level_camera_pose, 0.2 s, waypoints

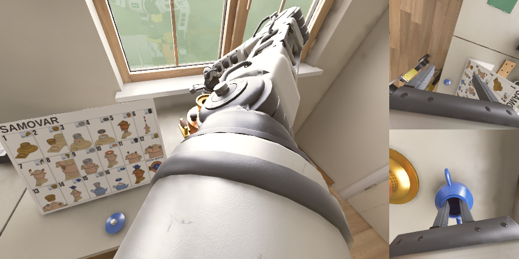R 75 460 585, 0 100 0, -31 0 95, 24. L -474 220 25, 0 100 0, -34 0 94, 90. Base. Head -72 45. Camera 525, 0 71 71, 100 0 0
R519615396500600500469500595024 L382555256500600500466500594090 B500500500 E500500

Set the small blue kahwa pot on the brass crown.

R518609395500600500470500595034
